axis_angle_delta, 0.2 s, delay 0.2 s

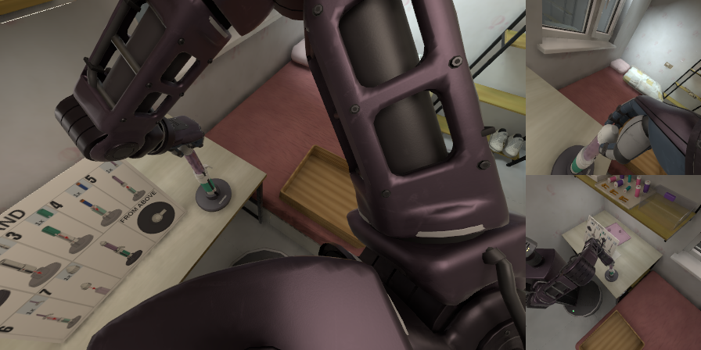R 406 107 1040, 14 15 -98, 74 -67 0, 21, tips 12 19 104, 21 53 105, 5 53 105, -8 36 47, -18 35 43. Base. Camera 116 -14 1360, 49 -10 -87, -20 -98 0

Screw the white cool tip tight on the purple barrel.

position: 0.0 0.0 0.0; rotation: 0.07 0.32 0.94 2.5; gripper: 0.9; thumb: -0.1 -0.1 0.0; index: 0.0 0.1 0.0; middle: 0.0 0.1 0.0; ring: 0.0 0.0 0.0; little: 0.0 0.0 0.0
base: 0.0 0.0 0.0
